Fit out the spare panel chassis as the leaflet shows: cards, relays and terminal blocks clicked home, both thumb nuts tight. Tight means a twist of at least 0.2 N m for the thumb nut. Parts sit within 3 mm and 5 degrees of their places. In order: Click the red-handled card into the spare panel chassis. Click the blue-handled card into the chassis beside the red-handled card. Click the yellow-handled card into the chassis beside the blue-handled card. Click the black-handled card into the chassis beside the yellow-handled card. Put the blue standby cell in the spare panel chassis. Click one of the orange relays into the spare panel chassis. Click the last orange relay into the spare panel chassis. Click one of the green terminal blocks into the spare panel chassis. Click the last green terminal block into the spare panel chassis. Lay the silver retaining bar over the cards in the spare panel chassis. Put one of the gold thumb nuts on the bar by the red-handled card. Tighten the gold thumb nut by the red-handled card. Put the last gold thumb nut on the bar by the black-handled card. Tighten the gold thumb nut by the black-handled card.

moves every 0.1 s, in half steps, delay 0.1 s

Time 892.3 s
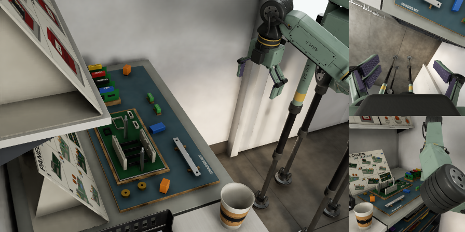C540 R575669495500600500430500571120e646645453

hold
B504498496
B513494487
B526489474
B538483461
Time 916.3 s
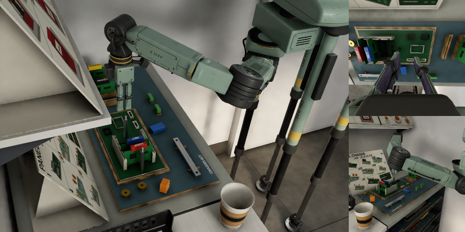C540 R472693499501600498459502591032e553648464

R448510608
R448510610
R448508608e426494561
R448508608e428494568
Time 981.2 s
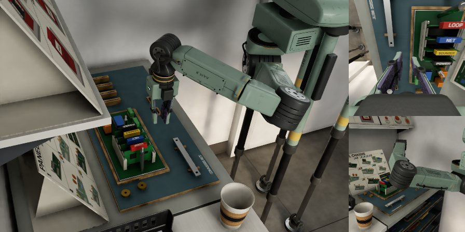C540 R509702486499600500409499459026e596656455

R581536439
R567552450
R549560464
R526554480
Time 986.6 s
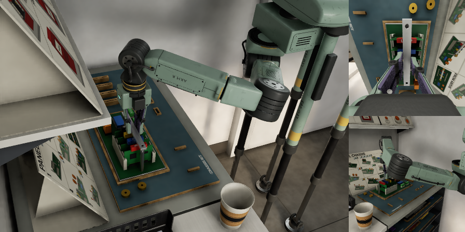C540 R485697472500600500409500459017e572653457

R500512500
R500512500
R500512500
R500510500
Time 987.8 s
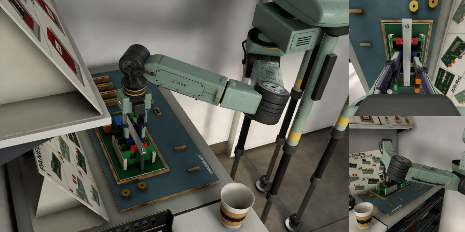C540 R485701472500600500409500459031e573655456

hold
hold
hold
R500488500
R501476496
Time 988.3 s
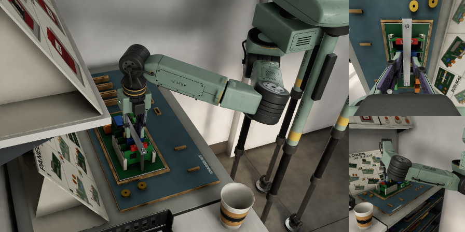C540 R485701472500600500409500459024e573655456

R507466475
R517462446500500500520
R524460419
R528466404
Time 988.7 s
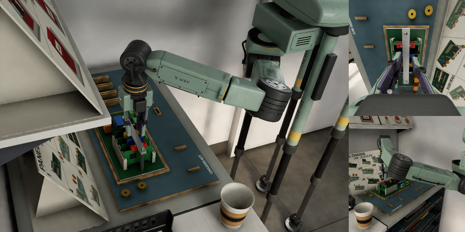C540 R487694465500600500409500459026e576652457

R531482394
R531508399
R522552427
R511592459
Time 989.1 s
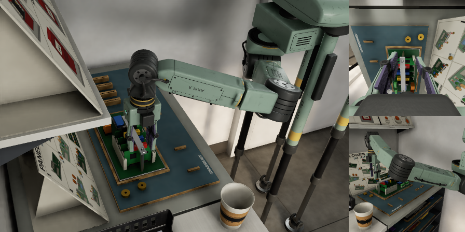C540 R493691446500600501409500459044e579652456

R504606485
R501598496
R499576502
R499552502
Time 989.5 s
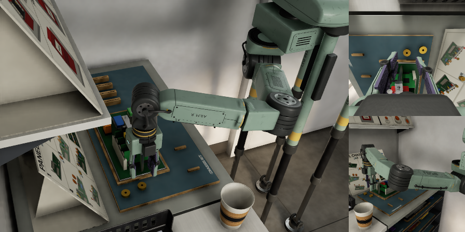C540 R494711440500600500409500459044e582662453

R502528501
hold
R500500500
hold
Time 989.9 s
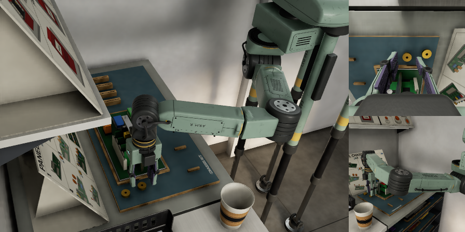C540 R494718441500600500409500459045e583666453

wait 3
R501512498
R501524498
R499530498
R498524499
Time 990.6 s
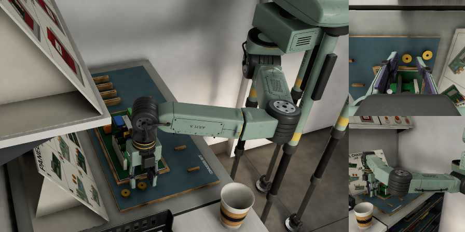C540 R494721440500600500409500459044e583668452

R499514502
hold
hold
R500500500500500500460
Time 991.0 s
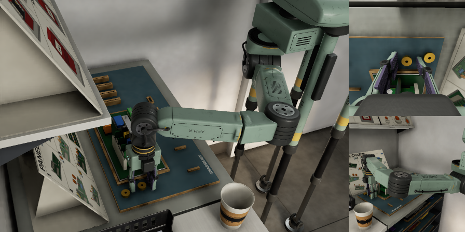C540 R494724440500600500409500459044e583669452

R500500500500500500460
R500500500500500500460
R500500500500500500460
hold
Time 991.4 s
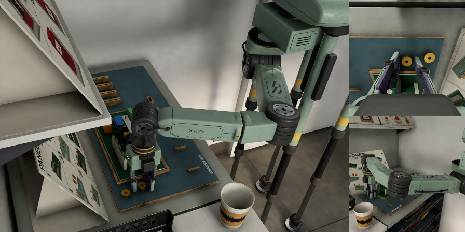C540 R494724440500600500409500459029e583669452

hold
hold
hold
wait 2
R500492500
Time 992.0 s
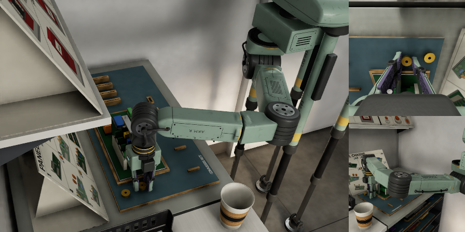C540 R494724440500600500409500459023e583669452

R500480500
R500458500
R500434500
R499406504
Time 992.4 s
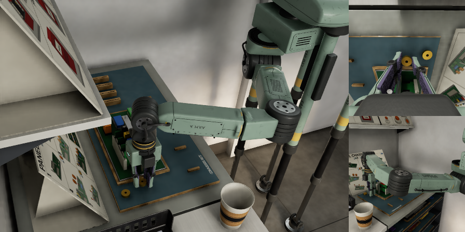C540 R494715440500600500409500459023e583664453

R498394508500496500500
R499412510501474498500
R499438510501446498500
R497462510500420500500
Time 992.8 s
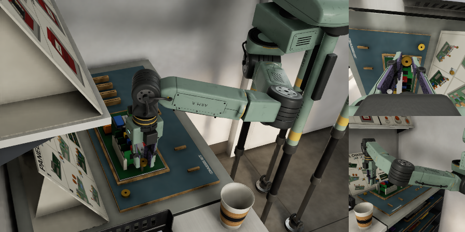C540 R494697442500600500418500442023e581654455

R499474510500406500500
R500482508500400500500
R500484508500398500500
R499488510500400500500
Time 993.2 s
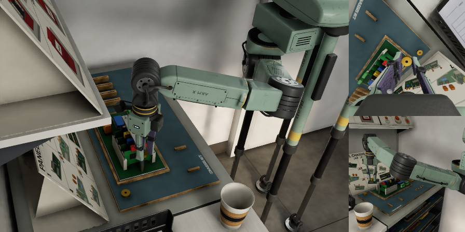C540 R494693444500600500475500403023e581648457

R499490510500396500500
R499492512500396500500
R499494512500398500500
R499498512500398500500e502482507
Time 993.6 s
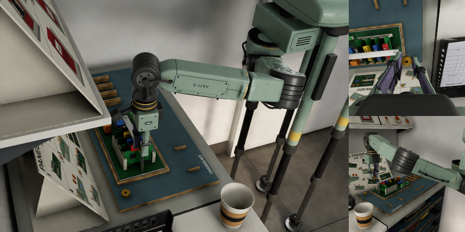C540 R493691446500600500540500408023e582644459

R499500512500400500500e502504499
R499502512500400500500e502502499
R499502512500398500500e502504499
R499500512500398500500e502502499
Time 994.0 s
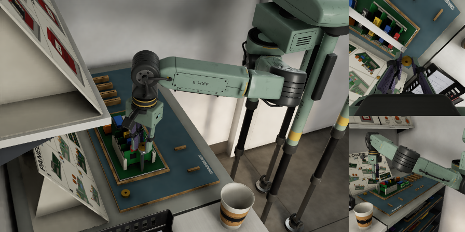C540 R493691449500600500591500459023e582642459

R499502512500396500500e501496502
R499502510500398500500e500500500
R499502510500398500500e502504499
R500504508502398501500e502498501
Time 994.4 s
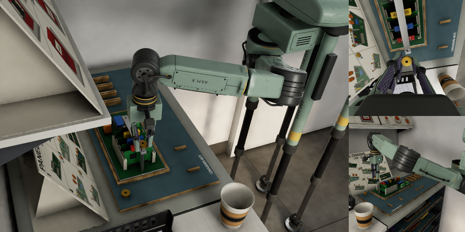C540 R493692451500600500595500532023e582642459

R500502508500402500500e501504498
R500502506500410500500e501504498
R498504506500426500500
R499510510500450500500
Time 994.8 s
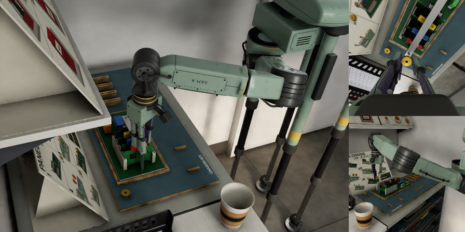C540 R493692453500600500554500584023e582643459

R500514516500470500500
R499512510
hold
R500500500
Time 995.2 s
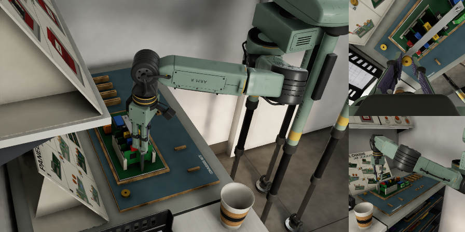C540 R493694455500600500537500593023e583641460

R500500500500500500500
hold
R500500500
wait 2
R502506501
R502514501
R500518500
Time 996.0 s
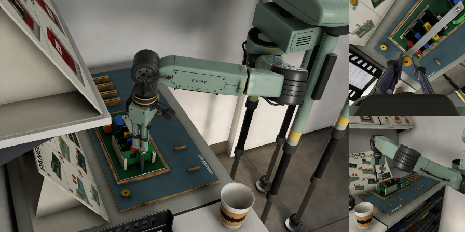C540 R493695455500600500537500593023e583642459

R500516500
hold
R500502500
hold
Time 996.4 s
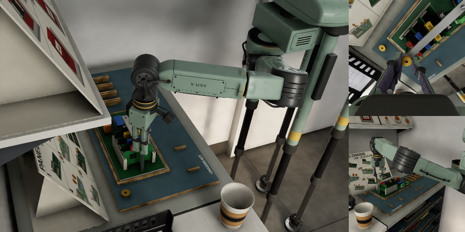C540 R493698455500600500537500593023e583643459

hold
R500502500500548500500
R502502501500598500500
R502502501500618500500
R502502501500624500500
